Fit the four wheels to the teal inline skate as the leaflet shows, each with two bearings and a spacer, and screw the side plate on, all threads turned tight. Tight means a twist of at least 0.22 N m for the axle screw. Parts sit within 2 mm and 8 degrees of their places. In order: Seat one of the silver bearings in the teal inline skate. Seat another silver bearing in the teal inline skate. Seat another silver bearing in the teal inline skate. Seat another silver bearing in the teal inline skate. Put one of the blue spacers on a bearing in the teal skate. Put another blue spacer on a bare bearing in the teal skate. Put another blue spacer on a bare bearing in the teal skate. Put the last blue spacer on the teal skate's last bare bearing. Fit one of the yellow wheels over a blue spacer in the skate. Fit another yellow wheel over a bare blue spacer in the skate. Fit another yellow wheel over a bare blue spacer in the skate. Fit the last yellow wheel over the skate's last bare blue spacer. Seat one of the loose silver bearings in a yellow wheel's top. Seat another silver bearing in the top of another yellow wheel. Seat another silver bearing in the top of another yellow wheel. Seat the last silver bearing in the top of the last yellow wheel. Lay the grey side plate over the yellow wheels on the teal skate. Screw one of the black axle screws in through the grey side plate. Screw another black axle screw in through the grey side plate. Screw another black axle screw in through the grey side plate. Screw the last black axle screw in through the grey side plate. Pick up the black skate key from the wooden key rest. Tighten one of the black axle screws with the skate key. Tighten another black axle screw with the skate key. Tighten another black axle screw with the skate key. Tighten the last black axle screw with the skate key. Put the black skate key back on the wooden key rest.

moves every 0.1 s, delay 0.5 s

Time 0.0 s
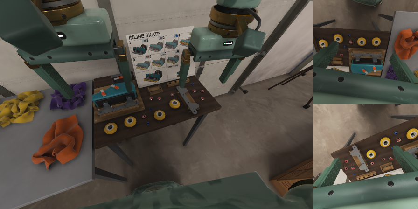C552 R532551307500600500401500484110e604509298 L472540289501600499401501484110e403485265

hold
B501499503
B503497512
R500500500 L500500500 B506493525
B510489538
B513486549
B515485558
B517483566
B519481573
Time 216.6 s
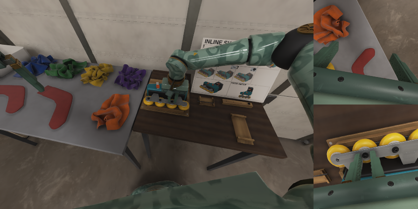C552 R520610338500600500401500513019e584529312 L410552294501600500419501441110e370510236

hold
R500499500500504500500
R500500500500524500500
R500500500500546500500
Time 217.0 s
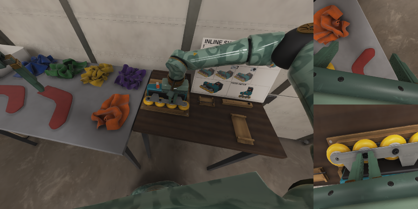C552 R520610338500600500401500511006e584529312 L410552294501600500419501441110e370510236

R500500500501558500500
R500500500501559501500
R500500500501559501500
R500500500501560501500
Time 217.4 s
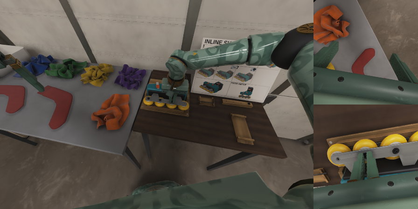C552 R520610338500600500401500517006e584529312 L410552294501600500419501441110e370510236

R500500500500560500500
R500500500500559501500
R500500500501560501500
R500500500501559500500
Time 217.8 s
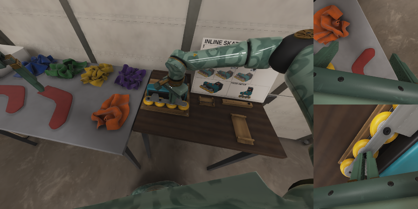C552 R520610338500600500445500584006e584532312 L410552294501600500419501441110e370510236

R500500500501560500500
R500500500501560500500
R500500499501559500500
R500500499500559501500
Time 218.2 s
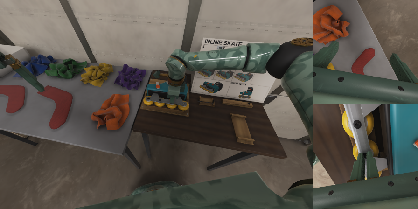C552 R520610338500600500529500596006e586536312 L410552294501600500419501441110e370510236

R500500499500560501500
R500500499500560500500e501517497
R500501499501560500500
R500501499501560500500
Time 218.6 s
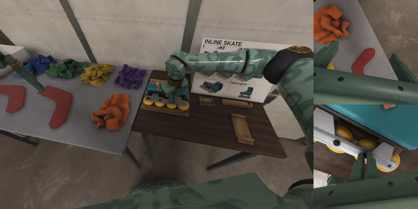C552 R520610338501600500592499539006e586540311 L410552294501600500419501441110e370510236

R500501499500559501500
R500501499500559501500
R500501499500559500500
R500501499500560500500
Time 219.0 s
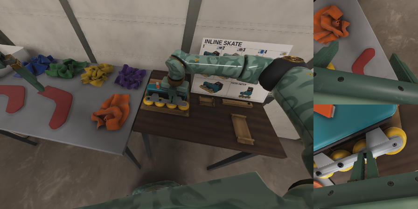C552 R520610338500600500589500455006e587546310 L410552294501600500419501441110e370510236

R500501499501560501500
R500501499501555501500
R500501499500535500500
hold
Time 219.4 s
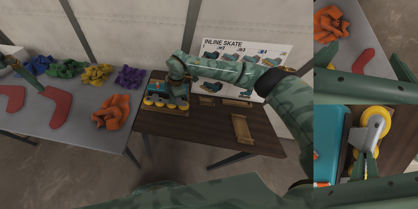C552 R520610338500600500523500403006e587552309 L410553294501600500419501441110e370510236

R499501499500502500500
hold
hold
R500501499500499500520
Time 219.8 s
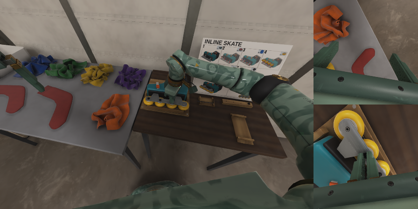C552 R520610338500600501445500417006e587558308 L410552294501600500419501441110e370510236

hold
hold
hold
R500497499
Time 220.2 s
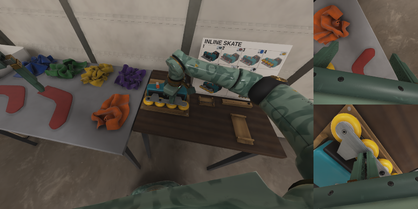C552 R520610338500600500440500420006e586559308 L410552294501600500419501441110e370510236

R502484499
R507472500500497500500
R527474501499487500500
R548485502499476500500
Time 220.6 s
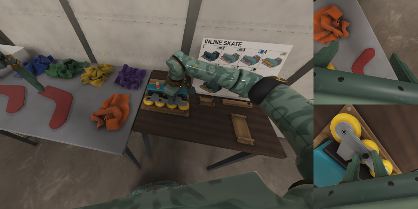C552 R520611338500600500440500420026e586559307 L410552294501600500419501441110e370510236

R561496502499467500500
R564503503500462500500
R564507503500458500500
R565508503499454500500
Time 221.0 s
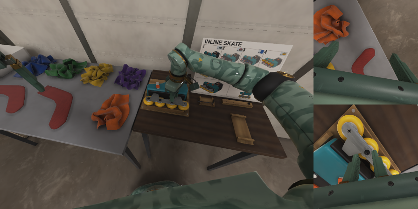C552 R522603338500600501444500417026e588556308 L410552294501600500419501441110e370510236

R564508502499453499500
R564507502500452499500
R564507503500450500500
R564507503500450500500
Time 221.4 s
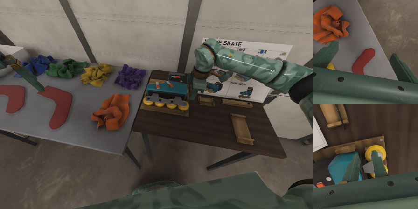C552 R548602340500600500490500400026e606549300 L410552294501600500419501441110e370510236

R564508503500451499500
R564508503500452499500
R564507502500455500500
R564507502500458500500
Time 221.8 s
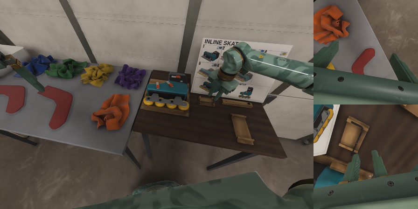C552 R575606341500600500556500417026e621544287 L410552294501600500419501441110e370510236

R563508503500462499500
R558509503500467499500
R542514502500477499500
R522519501501487499500
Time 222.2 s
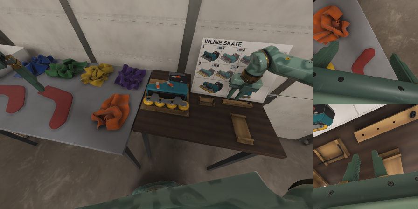C552 R602609343500600500597500474026e628541277 L410552294501600500419501441110e370510236

R508513500501494500500
R502504500
R500500500
hold
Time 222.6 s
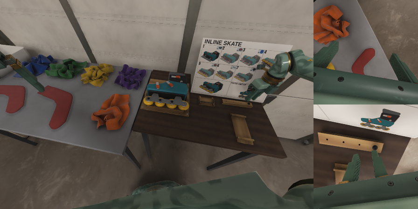C552 R627613344500600499597501525026e631541273 L410552294501600500419501441110e369510236

hold
hold
R499499499
R498499499
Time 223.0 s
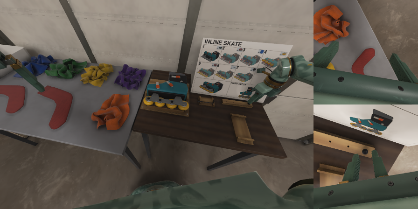C552 R631618344500600500595500533026e630542274 L410552294501600500419501441110e370510236

hold
R500500500
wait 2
R500504500
R500508501
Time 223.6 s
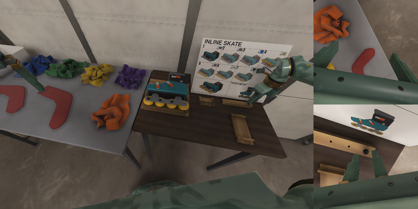C552 R630618344500600500595500533026e630542274 L410552294501600500419501441110e370510236

R500509501
R501507500
R501504499
hold
hold
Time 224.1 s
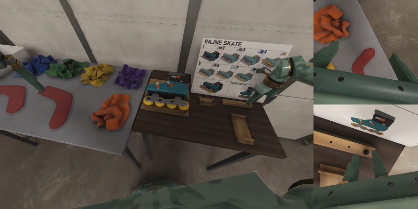C552 R630619344500600500595500532026e630543274 L410552294501600500419501441110e370510236

hold
R500499500500499499474
hold
R500500500500500500500
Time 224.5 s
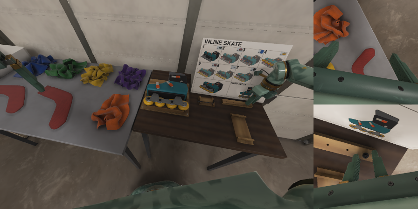C552 R631622344500600500595500532026e629544275 L410552294501600500419501441110e370510236

hold
hold
R500499499
hold
hold
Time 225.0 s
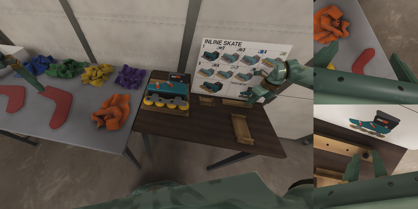C552 R631622345500600500594500533026e629544275 L410552294501600500419501441110e370510236

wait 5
R501493500
R499486499500499500500
R488483498500493500500
R474484498500485500500
R458487497499470500500
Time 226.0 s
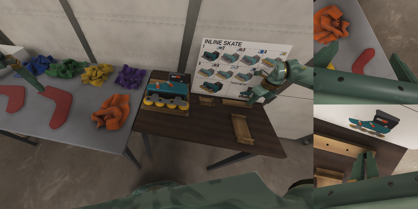C552 R631622344500600500594500533006e629544275 L410552294501600500419501441110e370510236

R447489496499458500500
R445492495499451500500
R448493495499450501500e495495510
R450493496499449501500
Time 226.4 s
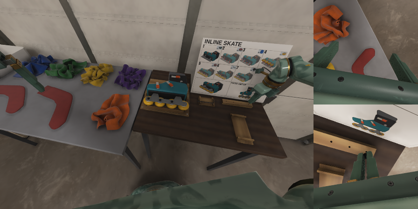C552 R629617344500600501593500537006e630542274 L410552294501600500419501441110e369510236

R453492496499449501500
R454493496499449500500
R455494496500450500500
R455494496500450500500
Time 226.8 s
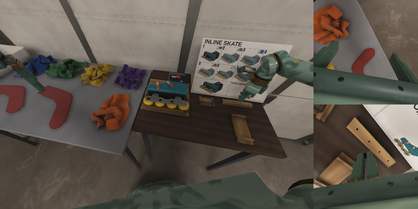C552 R609613343501600500560499580006e630541274 L410552294501600500419501441110e370510236

R456493496499449500500
R455493496499449500500
R454493496499450501500
R451492496499449501500
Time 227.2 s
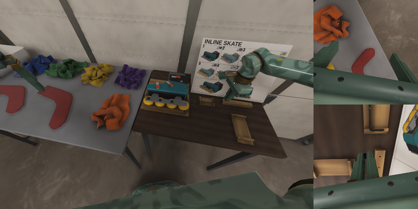C552 R589610341500600500489500599006e627540280 L410552294501600500419500441110e370510236

R449492496500450500500
R445491496500450500500
R445493495500454500500
R457500496500467500500
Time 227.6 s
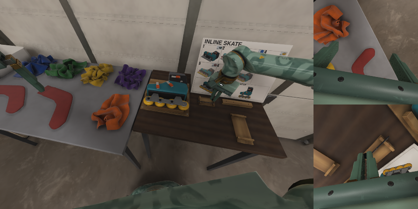C552 R570607339501600500424500566006e621539288 L410552294501600500419501441110e370510236

R473507498500481500500
R487507499500492501500
hold
hold
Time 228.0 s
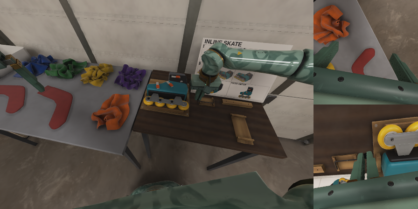C552 R548604337500600500400500497006e609536299 L410552294501600500419500441110e370510236

R501500499500500500500
hold
R502504498
R503507496
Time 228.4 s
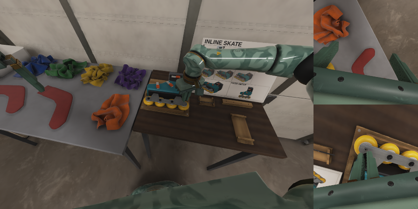C552 R535605336500600500407500464006e600536306 L410552294501600500419501441110e370510236

R502507496
R501505498
R500503500
R500503500
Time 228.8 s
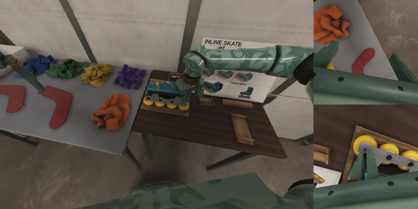C552 R535606336500600500407500464006e600536305 L410552294501600500419501441110e370510236

R500502500
hold
hold
R500501499
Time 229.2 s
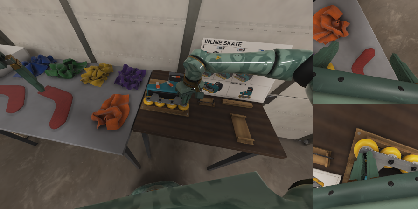C552 R536608335500600500407500464006e601537305 L410552294501600500419501441110e370510236

R500502499500504500500
R500502499500523500500
R500501500500544500500
R500501500500555500500
R500501500501557500500
